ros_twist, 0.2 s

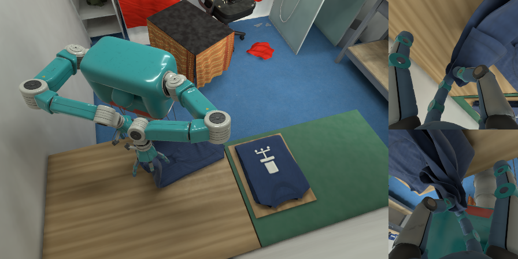R 249 128 231, -35 20 -92, -66 -75 9, 0, tips 0 -5 121, 75 0 122, 0 7 125, -76 0 122. L 397 286 231, 31 21 -93, -62 -69 -37, 0, tips 0 9 121, 75 0 122, 0 -4 124, -75 0 122. Base. Camera 643 575 1132, -47 -18 -86, -35 94 0

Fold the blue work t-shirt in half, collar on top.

right_twist: {linear: {x: 0.003, y: 0.001, z: -0.001}, angular: {x: 0.00, y: 0.00, z: 0.00}}
right_gripper: {position: 0.000}
right_thumb: {thumb_x: 0.000, thumb_y: 0.000, thumb_z: 0.000}
right_index: {index_x: 0.000, index_y: 0.000, index_z: 0.000}
right_middle: {middle_x: 0.000, middle_y: 0.000, middle_z: 0.000}
right_ring: {ring_x: 0.000, ring_y: 0.000, ring_z: 0.000}
left_twist: {linear: {x: 0.005, y: 0.000, z: -0.002}, angular: {x: 0.01, y: -0.04, z: -0.04}}
left_gripper: {position: 0.000}
left_thumb: {thumb_x: 0.000, thumb_y: 0.000, thumb_z: 0.000}
left_index: {index_x: 0.000, index_y: 0.000, index_z: 0.000}
left_middle: {middle_x: 0.000, middle_y: 0.000, middle_z: 0.000}
left_ring: {ring_x: 0.000, ring_y: 0.000, ring_z: 0.000}
cmd_vel: {linear: {x: 0.000, y: 0.000}, angular: {z: 0.00}}
